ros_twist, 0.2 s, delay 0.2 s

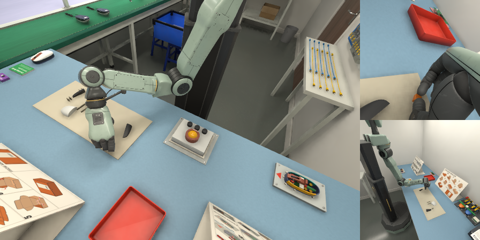R 401 -370 21, 0 0 -100, 95 31 0, 0, tips 22 40 129, 25 67 131, 8 52 83, -13 48 74. Base. Camera 746 -151 621, -64 6 -76, -4 99 11

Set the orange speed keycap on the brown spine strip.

twist: {linear: {x: 0.000, y: 0.000, z: 0.008}, angular: {x: 0.00, y: 0.00, z: 0.00}}
gripper: {position: 0.000}
thumb: {thumb_x: 0.000, thumb_y: 0.000, thumb_z: 0.000}
index: {index_x: 0.000, index_y: 0.000, index_z: 0.000}
middle: {middle_x: 0.000, middle_y: 0.003, middle_z: -0.007}
ring: {ring_x: 0.000, ring_y: 0.003, ring_z: -0.005}
cmd_vel: {linear: {x: 0.000, y: 0.000}, angular: {z: 0.00}}
